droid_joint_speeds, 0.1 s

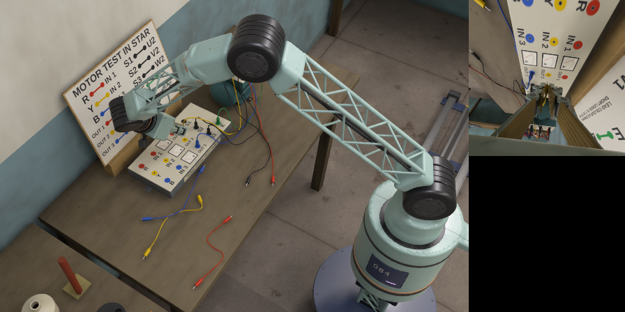R joints 68 46 88 -38 68 134, 142 -803 922, -62 1 -78, 0 -100 -1, 10. Torso joints 41. Base. Camera 1029 17 2281, -51 -35 -78, -55 83 -1

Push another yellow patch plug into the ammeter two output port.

[0.00, 0.06, 0.00, -0.02, -0.04, 0.04, 1.00, 0.000, 0.000, 0.000, 0.00]
